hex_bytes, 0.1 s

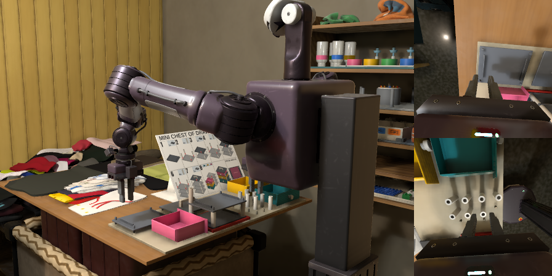R 189 467 1592, 0 100 0, 69 0 -72, 29. L -268 437 1390, 0 100 0, 72 0 69, 22. Base. Camera 554, 0 17 99, 100 0 0

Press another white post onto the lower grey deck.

7FC7F97FC800800800BC3800800800800800800CC1800800800
